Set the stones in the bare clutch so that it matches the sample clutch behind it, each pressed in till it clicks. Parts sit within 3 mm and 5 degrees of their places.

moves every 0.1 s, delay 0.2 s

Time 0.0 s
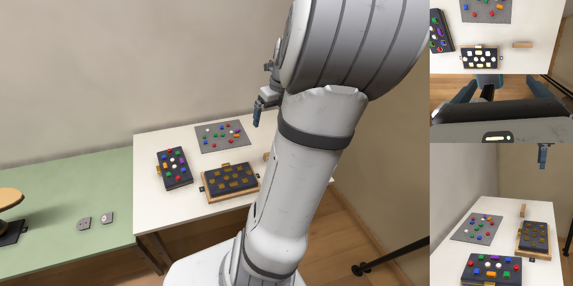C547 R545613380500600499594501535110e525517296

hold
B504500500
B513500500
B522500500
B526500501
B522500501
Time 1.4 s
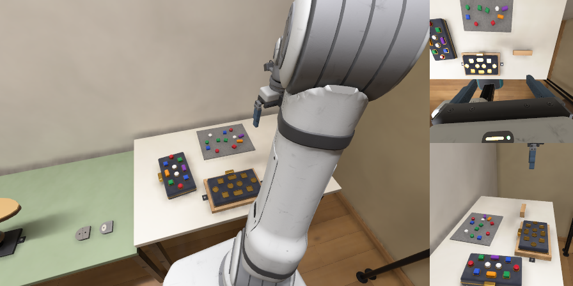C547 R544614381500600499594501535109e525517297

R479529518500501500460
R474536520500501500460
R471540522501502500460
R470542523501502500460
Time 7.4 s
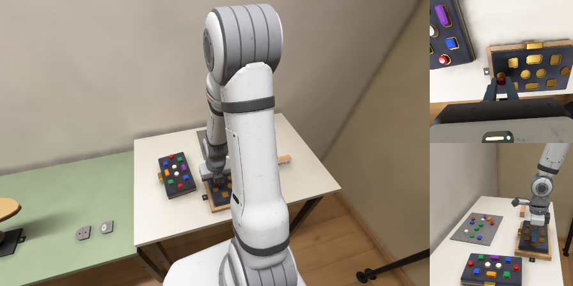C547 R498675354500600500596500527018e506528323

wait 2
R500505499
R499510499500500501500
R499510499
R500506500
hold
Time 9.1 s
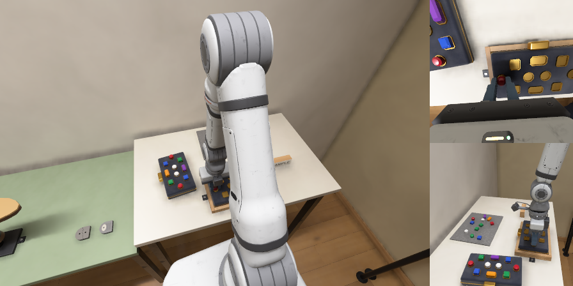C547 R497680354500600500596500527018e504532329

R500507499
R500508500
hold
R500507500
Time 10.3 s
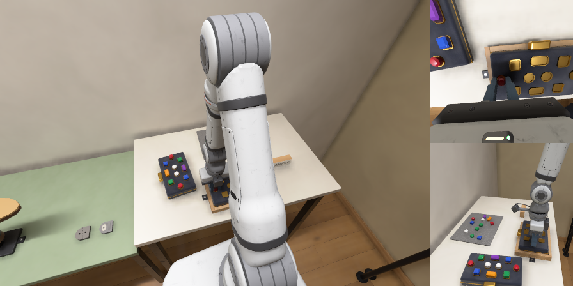C547 R497681354500600500596500527018e504532329

R501498499500500500508
R501499499
hold
R500497500
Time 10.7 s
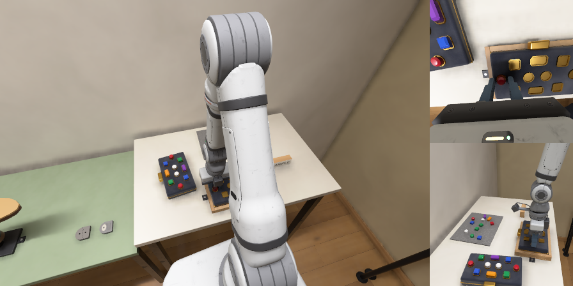C547 R497680354500600500596500527026e504532329

R500492500
R499487506500500500503
R498487516
R496490530
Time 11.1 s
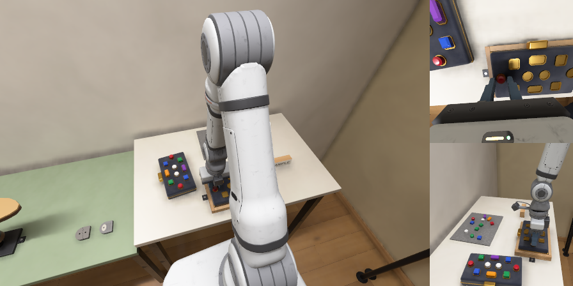C547 R497678355500600500596500527026e505530326

R494495542
R493500550500499500500
R492503552
R493505552500499500500
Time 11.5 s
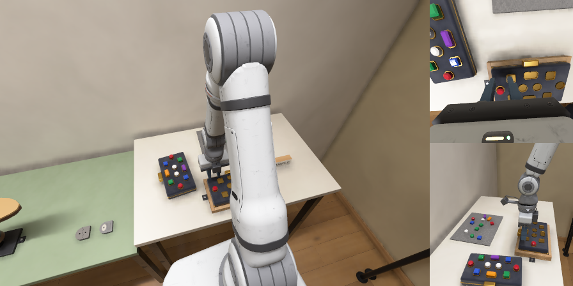C547 R495675373500600500596500528029e505532330

R493506551500499500500
R493507551
R493508551500499500500
R493509550
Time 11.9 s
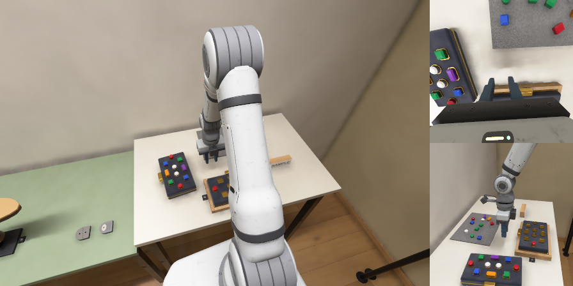C547 R492678394500600499596500529029e504541341

R493511548501499500500
R494511543501499500500
R495511535
R497510525
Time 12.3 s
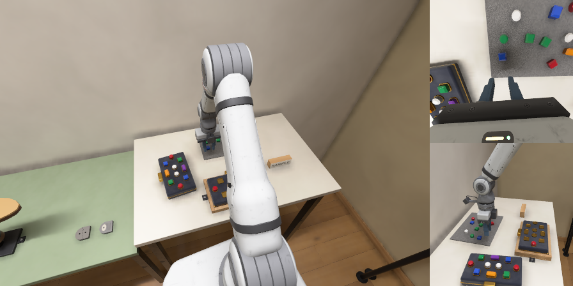C547 R489682411500600499595500530029e503553351

R498509515
R499506507
R500502502501499500500
R500500500
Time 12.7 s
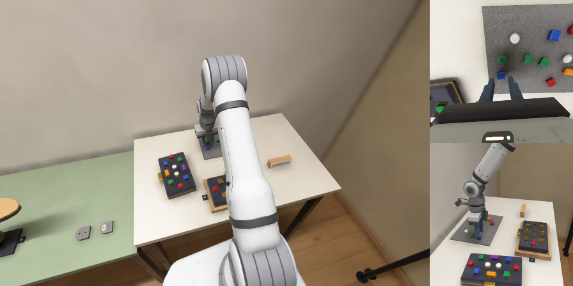C547 R488686418500600499595500530029e502559355

hold
hold
hold
R500507500500501500500
R499514500
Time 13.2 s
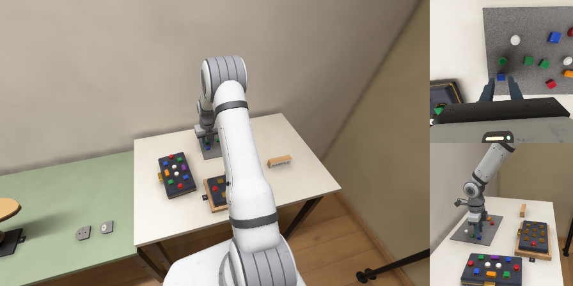C547 R488686418500600500595500531029e502559355

R499516500
R499510500
R500504499
hold
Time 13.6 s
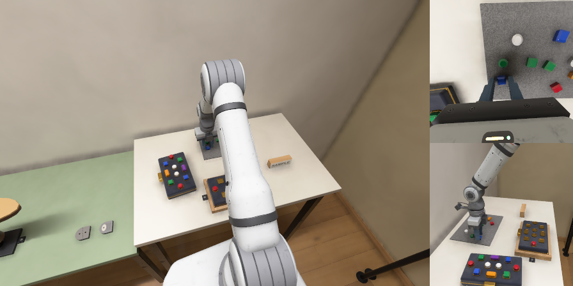C547 R488691418500600500595500530029e501562357

hold
R501500500500500500470
hold
hold
hold
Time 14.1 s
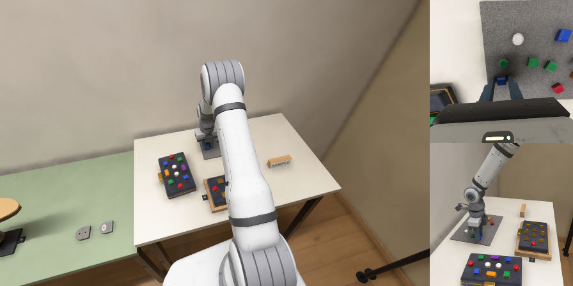C547 R488691418500600500595500530022e501563358

hold
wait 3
R500490500
R501481498
R507476491
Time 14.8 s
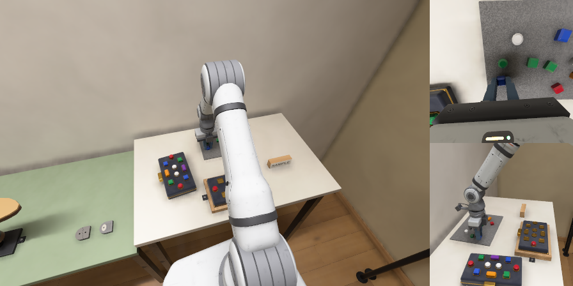C547 R488690418500600500595500530018e501562357

R515478482500501500500
R525480471
R532482461499501500500
R536484456499501500500
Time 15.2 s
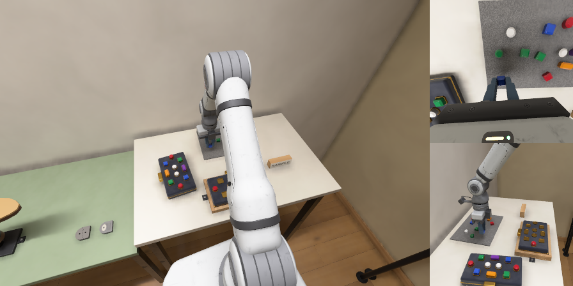C547 R494681412500600500596500529018e505552351

R537487456
R537490456500501500500
R537492455500502500500
R536494456
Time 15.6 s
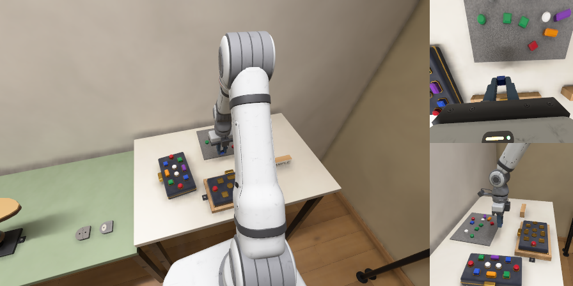C547 R510675392499600500596500528018e514540341

R535497458499501499500
R531501463
R526505469
R518508479500501500500
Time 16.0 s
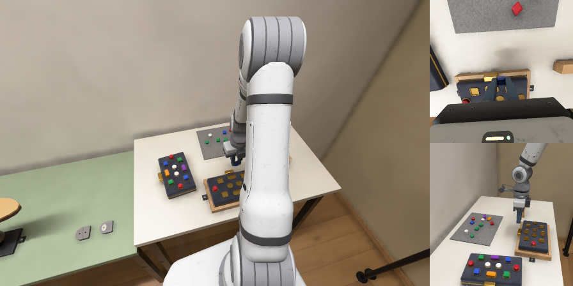C547 R523674377500600500596500526018e521533333

R511510487
R505508494
R501505498
hold
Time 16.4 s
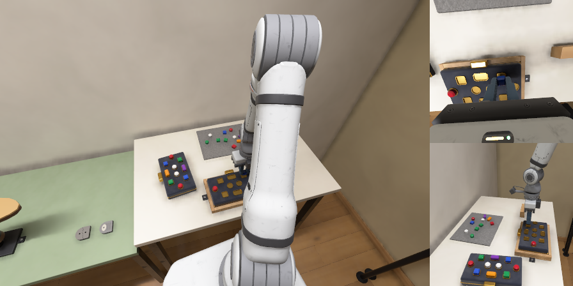C547 R528678370500600500597500526018e525533333

R500501500
hold
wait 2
R499502501
R499505502
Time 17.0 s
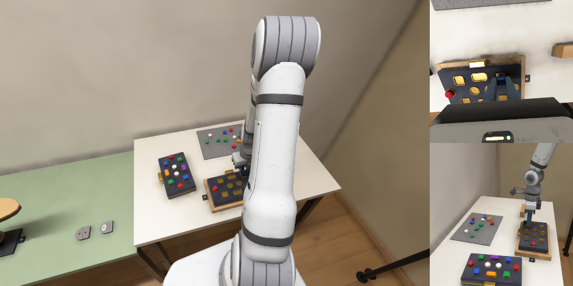C547 R528678370500600500597500526018e525534333

R499506502
R500506501
R500506500
R500506500
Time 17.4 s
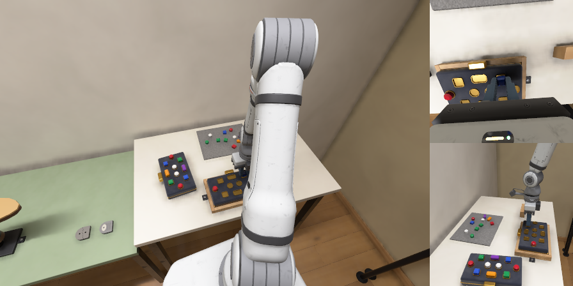C547 R528680371500600500597500526018e525535335

R500508500
R500509500
R500509500
R500508500
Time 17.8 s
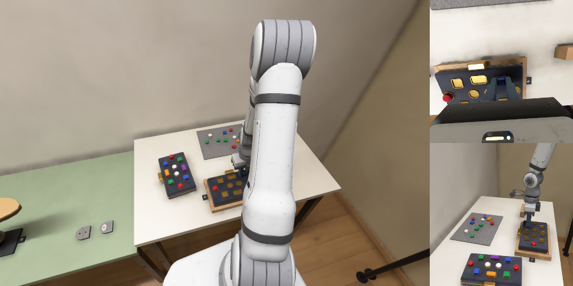C547 R528681371500600500597500525018e525536336

R500505500
R500502500
R500500500
R500499500
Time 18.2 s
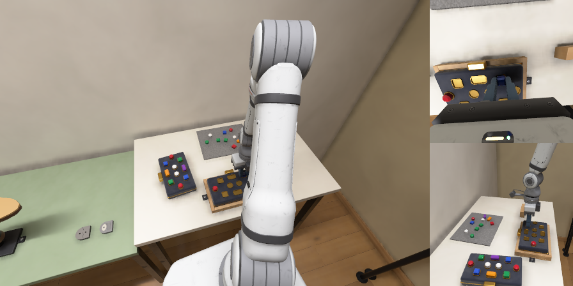C547 R528681371500600500597500525018e525536336

hold
hold
R500499500500500500510
R500499500500500500508
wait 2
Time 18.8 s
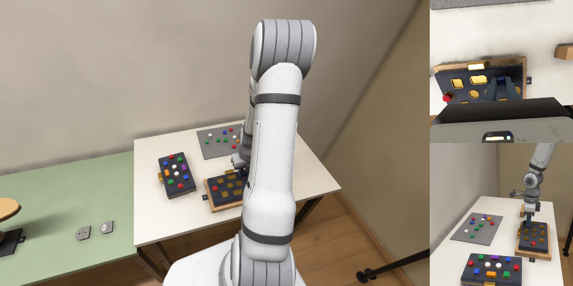C547 R528681371500600500597500526020e525536336

hold
hold
R500496500
R500491499
R500487506500500500516
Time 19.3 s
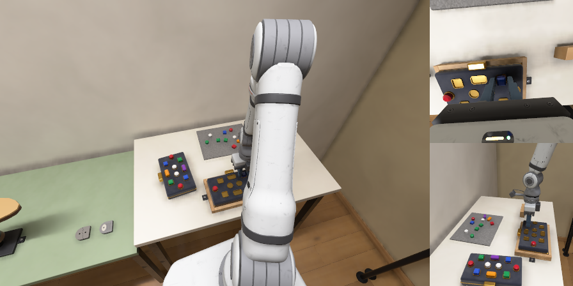C547 R528680371500600500597500526026e525535335

R501487518500502500500
R501491534500503500500
R501497547500505500500
R501502554500506500500
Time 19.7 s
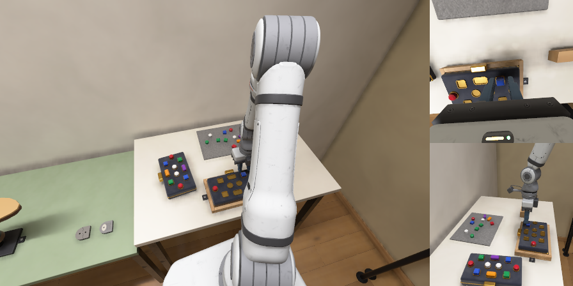C547 R528676378500600500597500523038e524534334

R502505556500506500500
R502506556500506500500
R502508556500506500500
R501509555501506500500
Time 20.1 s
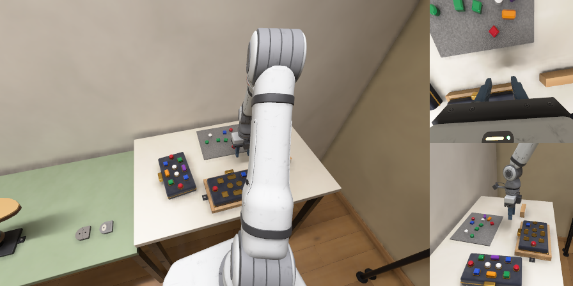C547 R528677400500600499599500515042e525543345

R501511553501505500500
R501511547501505500500
R502511539500504500500
R501510528500503500500
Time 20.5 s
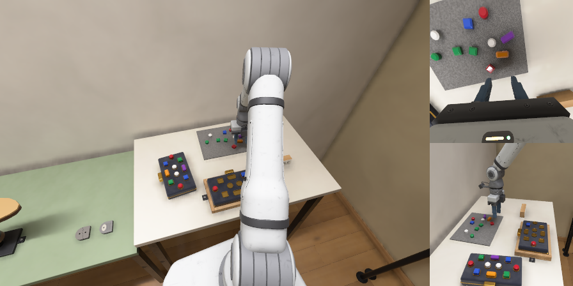C547 R529682422500600499600500508042e525557356

R501509517501502500500
R500507508
hold
hold
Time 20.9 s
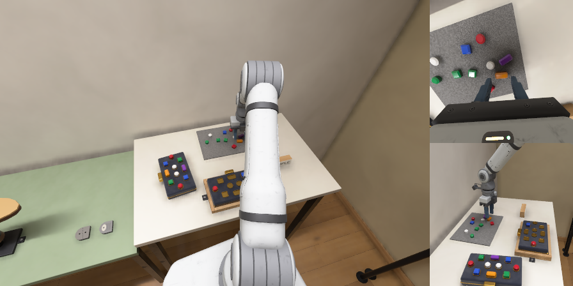C547 R529686430500600500600500504042e525564360

hold
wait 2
R500508500
R500515500
R500516500
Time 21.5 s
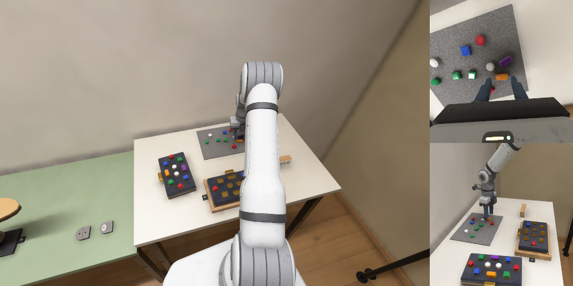C547 R529687430500600500600500504042e525565361

R500509500
R500504499
hold
hold
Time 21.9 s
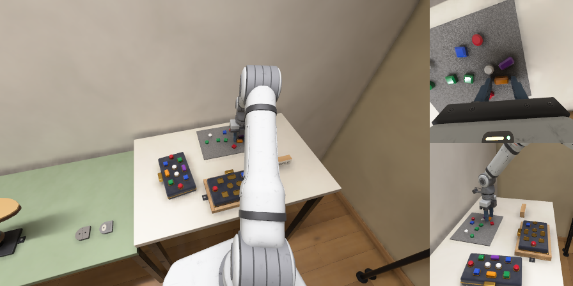C547 R529691430500600500600500504042e525568362

R500500500500500500460
R500500500500500500460
R500500500500500500460
R500499500500500500460
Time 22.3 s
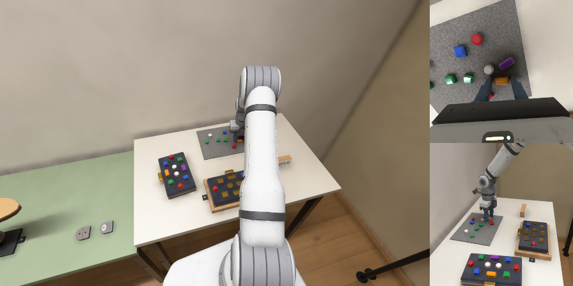C547 R529692430500600500600500504040e525568363

hold
hold
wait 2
R500491500
R500482499
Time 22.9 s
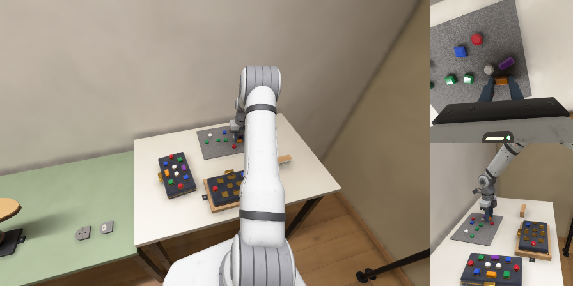C547 R529691430500600500600500504031e525568362

R498477491500499500500
R496478481500498500500
R493480469500496500500
R490482459499496500500
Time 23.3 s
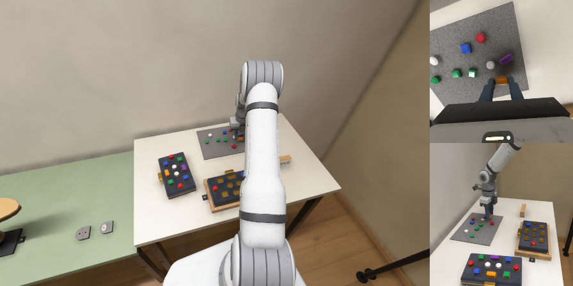C547 R528684427500600500600500506031e525561358

R489485453499495500500
R489487452499495500500
R489490452500495500500
R488492452500496500500
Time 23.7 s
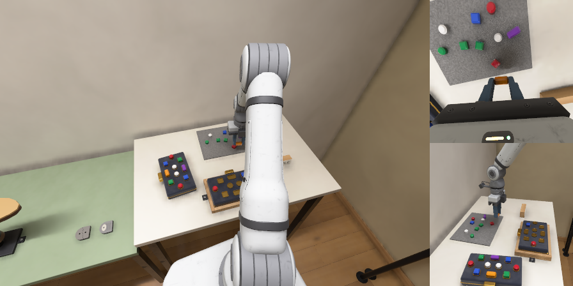C547 R524677409500600500599500512031e522547348

R488493451500496500500
R488495451499496500500
R489497452499495500500
R489500454499495500500
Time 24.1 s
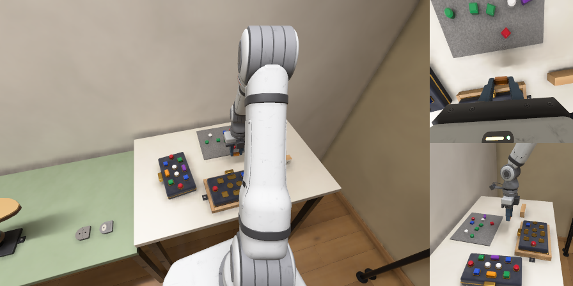C547 R519674389500600500598500518031e520537338

R490503460500496500500
R492506467500497500500
R495508477
R497509486499499500500
